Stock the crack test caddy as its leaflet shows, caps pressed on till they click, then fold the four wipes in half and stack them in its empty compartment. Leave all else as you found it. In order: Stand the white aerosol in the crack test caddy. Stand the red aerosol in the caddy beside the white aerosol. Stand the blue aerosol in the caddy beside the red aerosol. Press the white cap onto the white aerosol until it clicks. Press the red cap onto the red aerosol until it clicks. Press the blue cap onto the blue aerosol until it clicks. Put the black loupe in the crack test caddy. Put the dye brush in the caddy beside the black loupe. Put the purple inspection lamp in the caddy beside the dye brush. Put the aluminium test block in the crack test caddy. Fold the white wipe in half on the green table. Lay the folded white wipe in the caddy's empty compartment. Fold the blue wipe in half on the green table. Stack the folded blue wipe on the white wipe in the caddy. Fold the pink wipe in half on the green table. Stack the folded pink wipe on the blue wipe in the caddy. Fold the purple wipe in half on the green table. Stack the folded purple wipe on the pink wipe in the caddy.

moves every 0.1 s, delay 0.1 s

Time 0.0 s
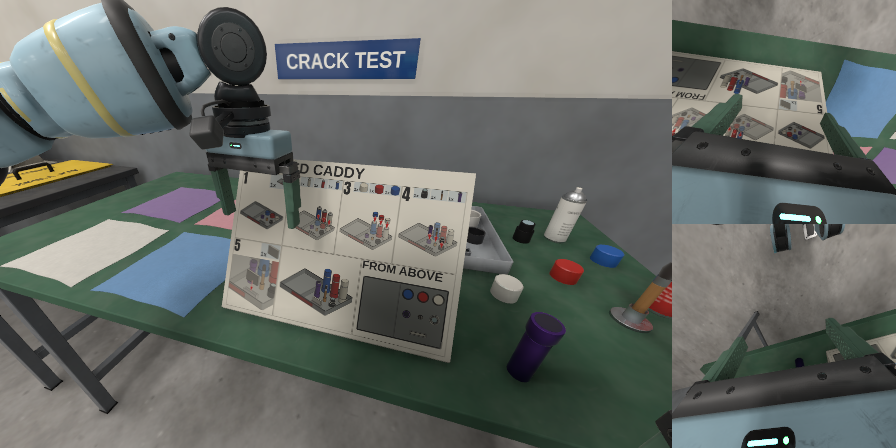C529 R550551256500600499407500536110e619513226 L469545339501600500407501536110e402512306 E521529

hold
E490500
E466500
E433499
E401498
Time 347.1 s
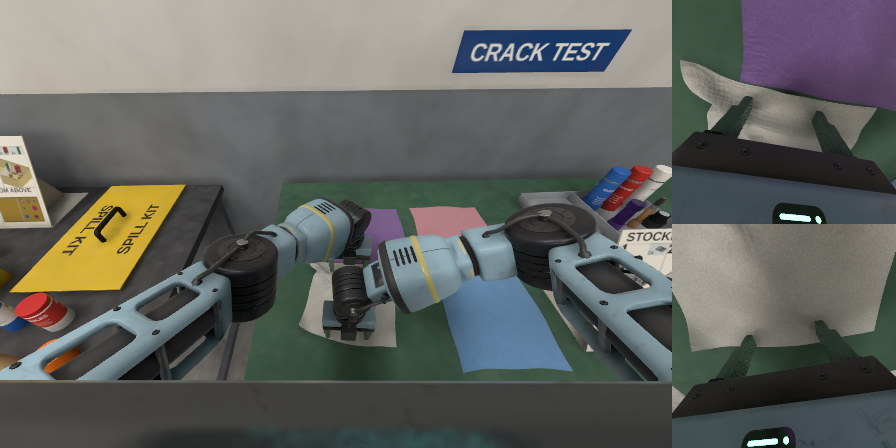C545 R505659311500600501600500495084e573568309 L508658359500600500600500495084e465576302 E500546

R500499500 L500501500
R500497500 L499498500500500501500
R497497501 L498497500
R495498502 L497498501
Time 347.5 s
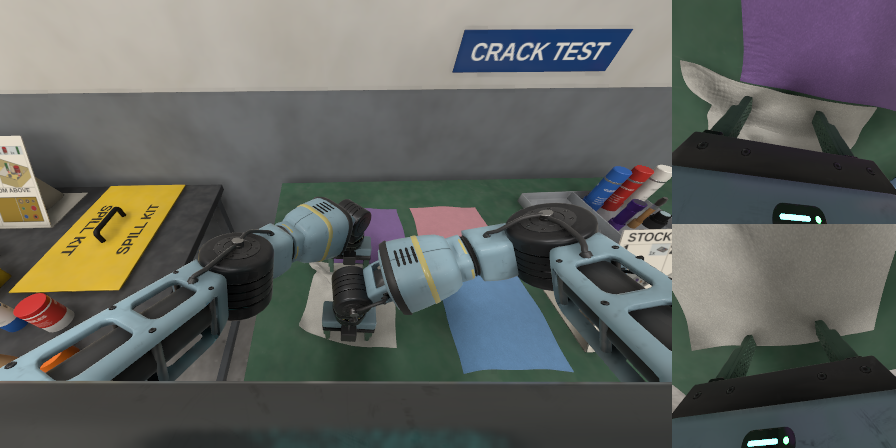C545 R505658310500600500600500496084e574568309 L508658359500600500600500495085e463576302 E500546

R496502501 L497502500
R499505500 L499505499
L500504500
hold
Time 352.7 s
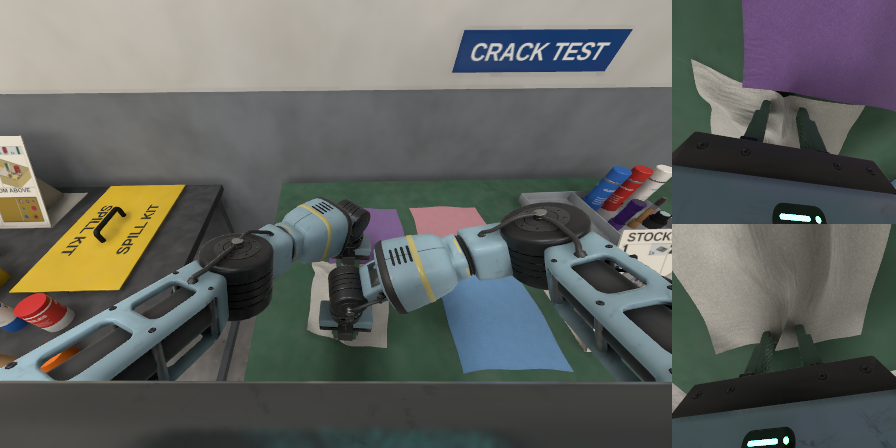C545 R504659311500600500600500496033e572568309 L508658359501600500600499495037e463576302 E500546

hold
R501502500500501500497 L497503500500499501497
hold
R500502500500500500497 L497503500499500501497
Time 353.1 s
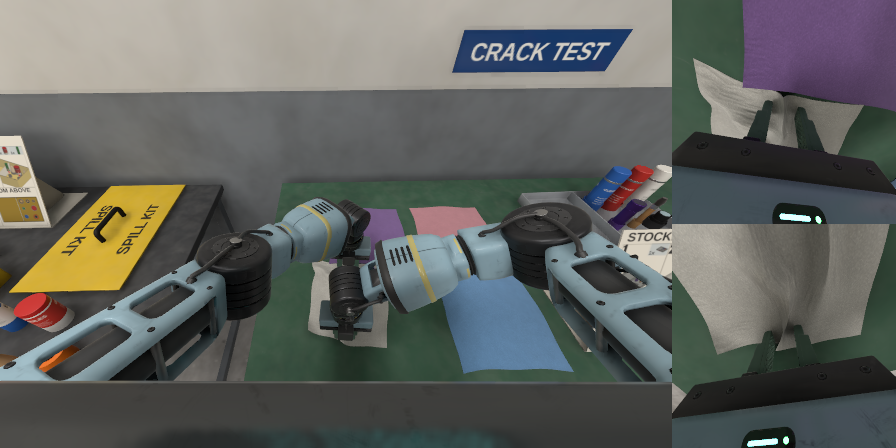C545 R504659311500600500600500495028e572568309 L508658359501600500600500495033e463576302 E500546

hold
R500502500500500500497 L497503500500500501497
hold
R500502500500500500497 L497503500500500501497
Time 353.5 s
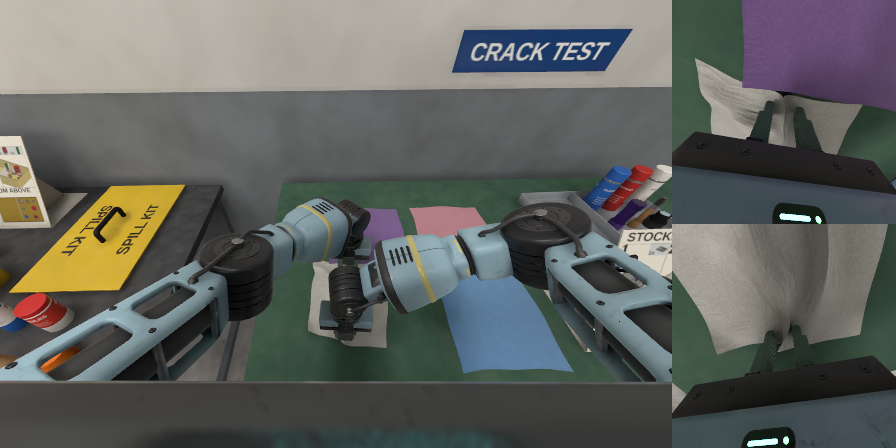C545 R504659311500600500600500495024e572568309 L508658359500600500600500495029e463576302 E500546

R500502500500500500490 L497503500500500501490
R500502500500500500490 L497503500500499501490
R500502501500500500493 L497503500500499501490
R500502501500500500494 L497503500499500501491
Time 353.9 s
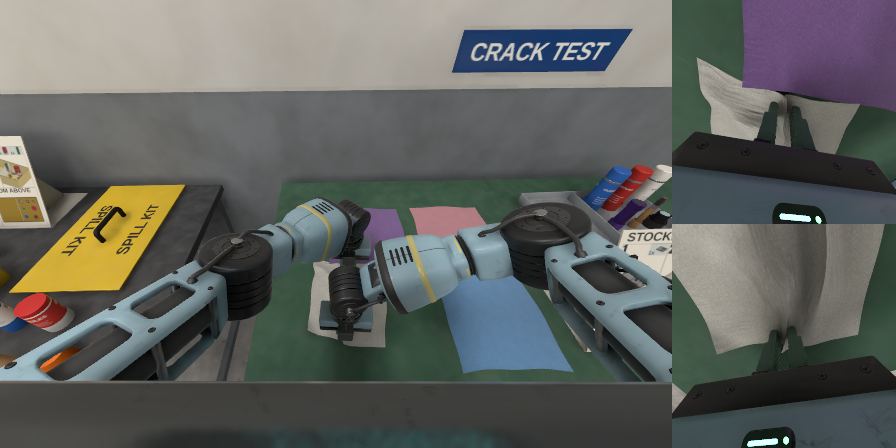C545 R504659311500600500600500495007e572568309 L508658359500600500600500495011e463576302 E500546

L497503499499500500495
hold
hold
L499503500500500501500
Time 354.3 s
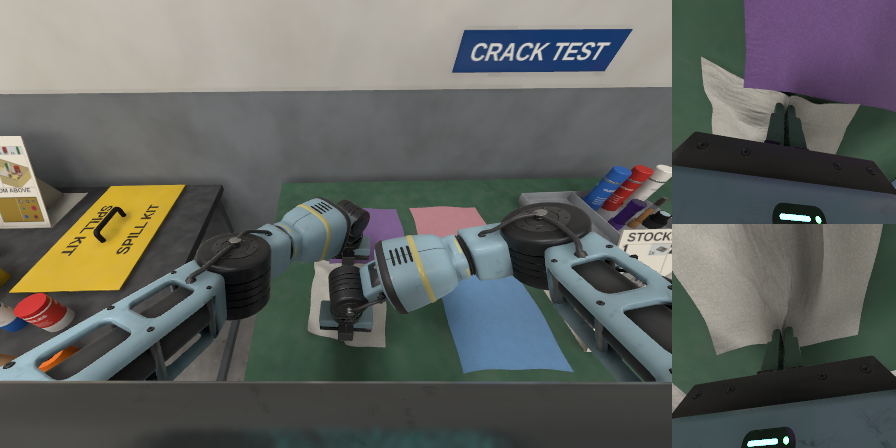C545 R504659311501600500600499495004e572568309 L507658359501600500600499495003e462576302 E500546

hold
hold
R500498495 L499499495
R499493489 L498494490
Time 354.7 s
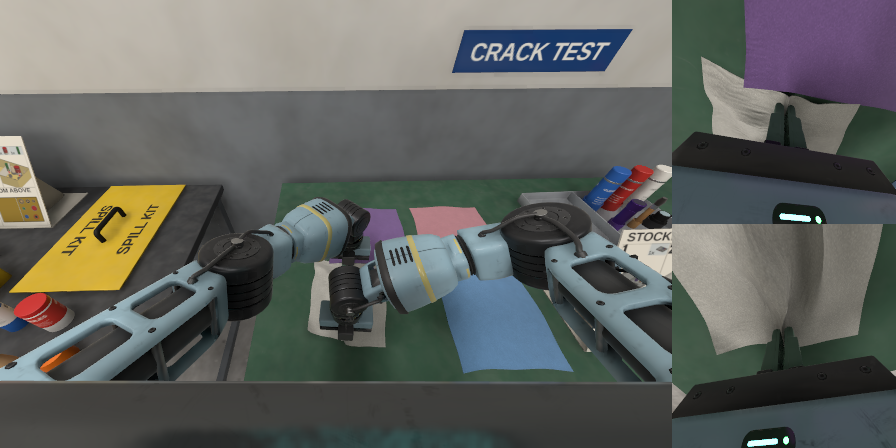C545 R504659311500600500600500495004e572568309 L507658359500600500600500495003e463576302 E500546

R500486486500500500495 L499488486e470489513
R501481485 L500482485e474485511
R506476486499499500500 L503476486500499500500
R509472489 L506471490499498500500
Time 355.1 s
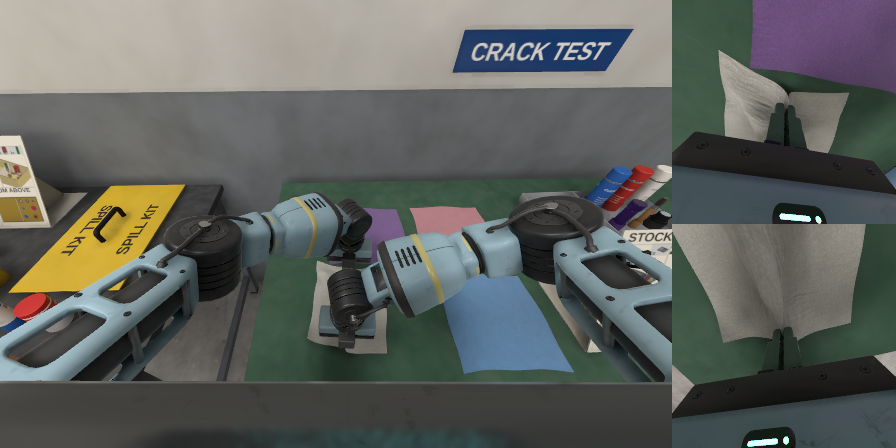C545 R504652305500600501600500496003e574565310 L507652353500600501600500495003e451572307 E500546

R511470492500498500500 L508469494499498500500
R511469493500498500500e514477501 L507469494
R511469493499498500500e514477500 L508469494500498500500
R511469493e514479499 L508469495
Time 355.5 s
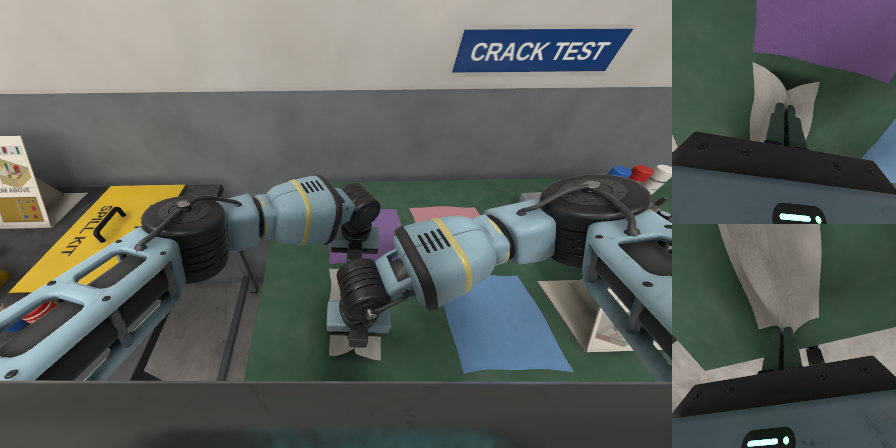C545 R509639301500600501600500498003e579557310 L510638350500600500600500498003e447565310 E500546

R511470492500498500500e514480498 L508470494499498500500
R511472493e513481498 L507471495499498500500
R508477495500499500500 L506476496
R505485496499499500500 L503485497500499500500
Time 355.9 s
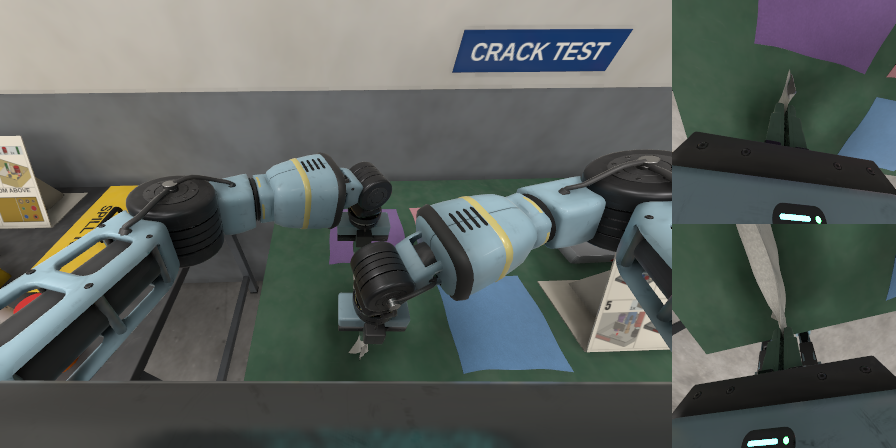C545 R513626298500600501600500500003e586548309 L513625348500600500600500501003e446558311 E500546

R503492498 L502492499
hold
hold
hold
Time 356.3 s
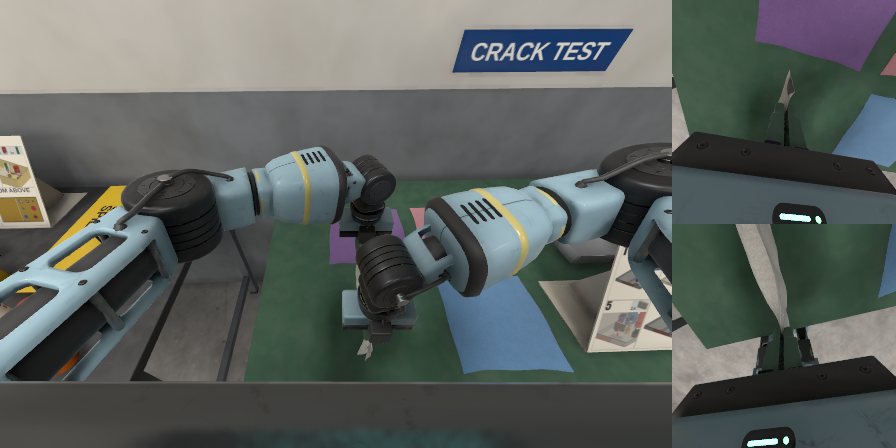C545 R515623297500600500600500501003e588545309 L514622347500600500600500501003e446556311 E500546

hold
hold
hold
hold
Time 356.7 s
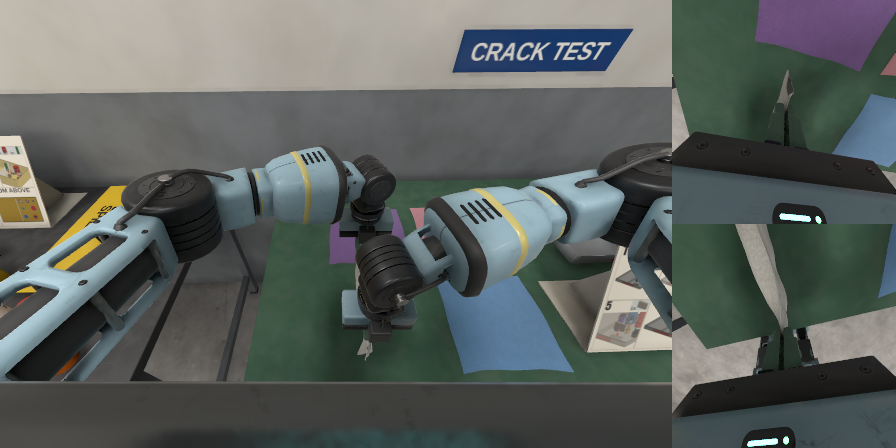C545 R515623297500600500600500501003e588545309 L514622347500600500600500501003e446556311 E500546

hold
hold
hold
hold
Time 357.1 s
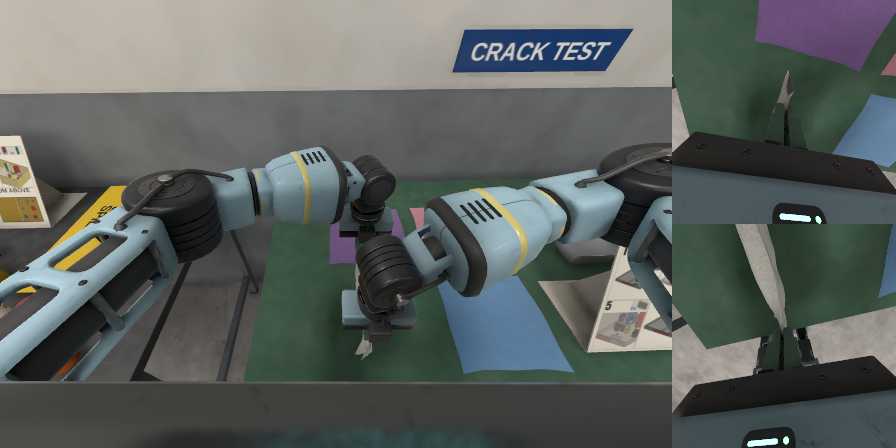C545 R515623297500600500600500501003e588545309 L514622347500600500600500501003e446556311 E500546

hold
hold
hold
hold
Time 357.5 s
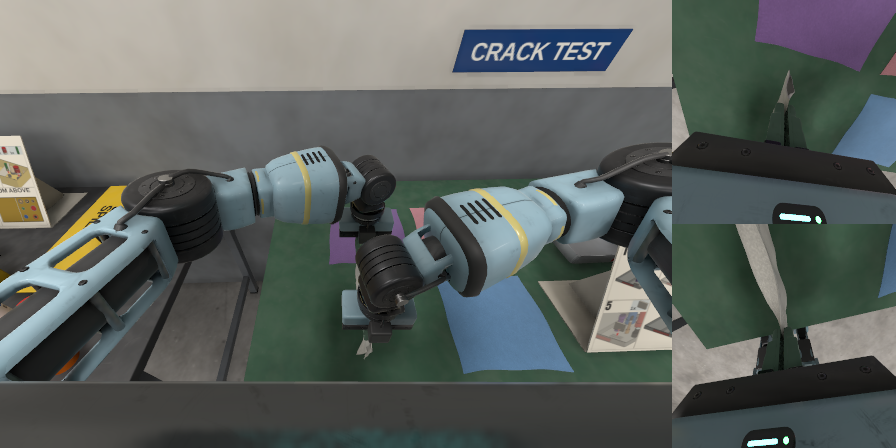C545 R515623297500600500600500501003e588545309 L514622347500600500600500501003e446556311 E500546

hold
hold
R504502494500500498500 L504502493500500498500
R509505487500500496500 L509505486500500496500
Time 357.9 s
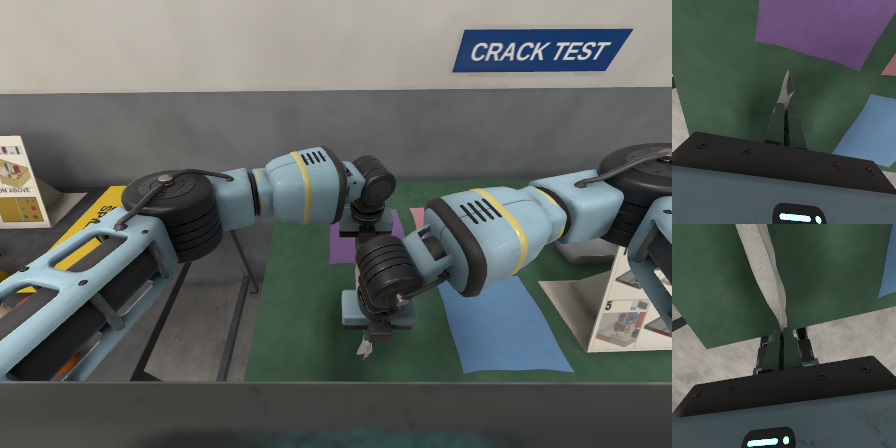C545 R515623297500600500600500501003e588545309 L514622347500600500600500501003e446556311 E500546

R514507480500500495500 L513507480500500495500
R517508475500500494500 L517508476500500494500e496505499
R518509474500500493500 L519509474500500493500e497505499
R518510474500500492500 L518509474500500493500
